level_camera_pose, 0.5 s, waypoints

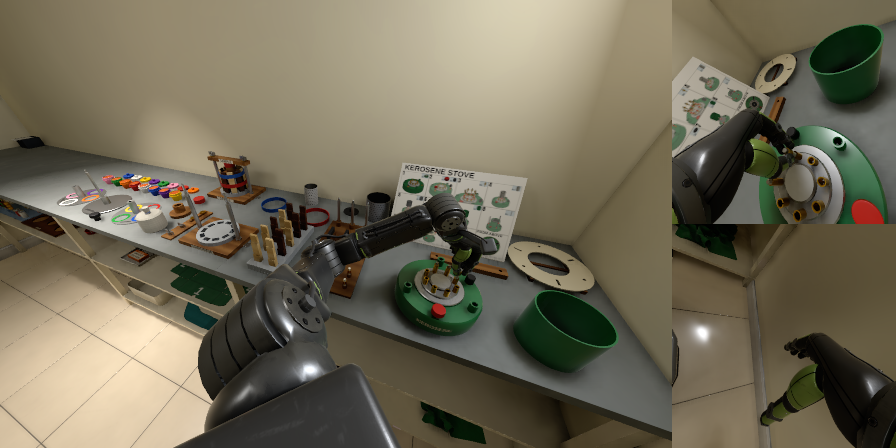R 317 926 -305, -1 97 -22, 88 12 46, 96, tips 15 -12 123, 21 106 124, 4 106 125, -13 107 122, -28 104 102. L 335 449 425, 1 100 -4, -93 -1 -37, 4, tips 15 -36 124, 24 -55 126, 6 -55 125, -10 -43 56, -22 -42 51. Base. Head 66 35. Camera 1437, 0 57 82, 100 0 0
R579731174499597478588512546096t500500500i500500500m500500500r500500500l500500500 L584612356501600496407499463004t500500500i500500500m500500500r500500500l500500500 B500500500 E500500

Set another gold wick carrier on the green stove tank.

L584617356500600495407499463000t500494498i499504498m500504498
